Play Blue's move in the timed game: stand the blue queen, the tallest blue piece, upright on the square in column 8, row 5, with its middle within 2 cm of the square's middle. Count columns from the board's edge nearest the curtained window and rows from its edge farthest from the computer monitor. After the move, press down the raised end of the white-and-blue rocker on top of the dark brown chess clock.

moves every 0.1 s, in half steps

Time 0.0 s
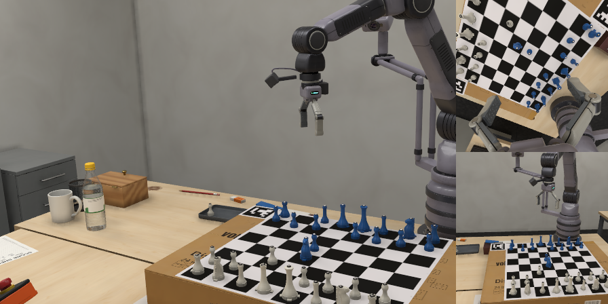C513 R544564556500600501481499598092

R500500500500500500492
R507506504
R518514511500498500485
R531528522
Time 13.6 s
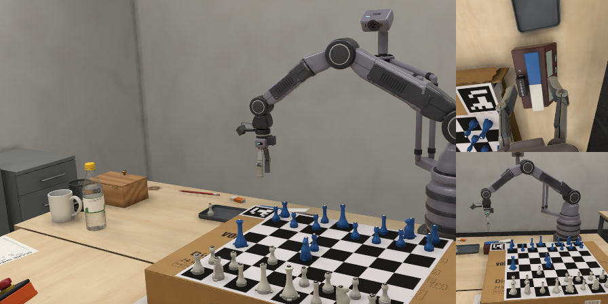C513 R523613661500600500542500591051

R500478500500500500540
R498490501500500500536
R500498500
hold
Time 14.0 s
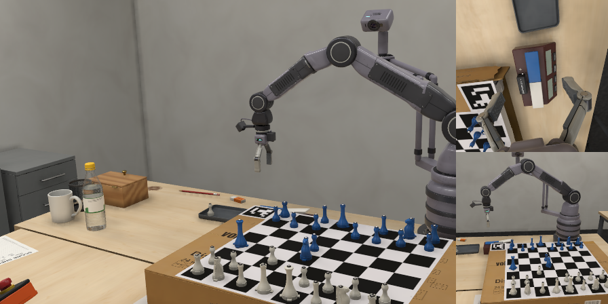C513 R523611661500600500542500591082

R500500500
hold
hold
hold
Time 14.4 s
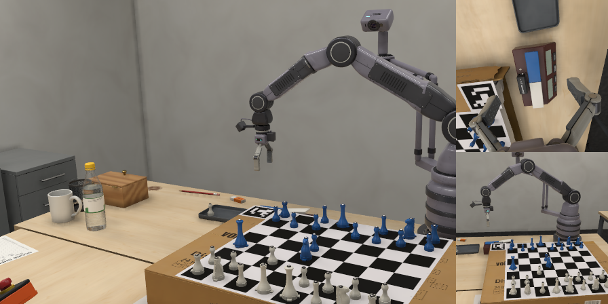C513 R523611661500600500542500591092

hold
hold
hold
hold
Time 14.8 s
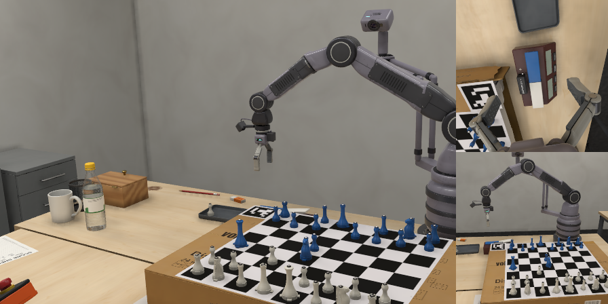C513 R523611661500600500542500591092

done
